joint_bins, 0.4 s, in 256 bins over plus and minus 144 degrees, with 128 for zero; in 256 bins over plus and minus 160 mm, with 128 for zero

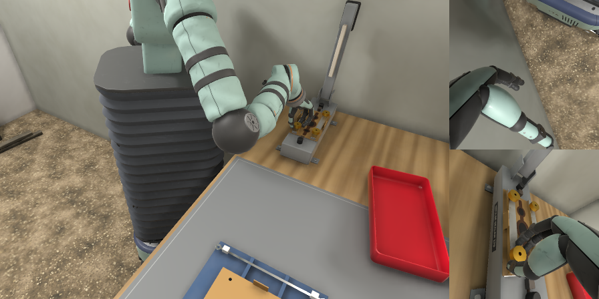R joints 15 50 -43 123 40 -76 67, 375 -190 837, -2 1 -100, 96 27 -1, 25, tips 14 21 104, 21 58 105, 5 58 105. L joints -28 10 0 51 0 -30 0, -103 383 500, -68 30 -67, -70 -1 71, 81, tips 13 10 103, 18 -89 104, 3 -89 105. Torso joints 311. Base. Camera -2 -906 1366, 15 75 -64, 98 -17 3

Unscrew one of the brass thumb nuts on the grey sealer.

122 104 136 125 117 93 160 87 127 127 128 127 130 128 128 128 128 128 128 128 128 128 128 128 255 128 128 128 128 128 128 128 128 128 128 128 128 128
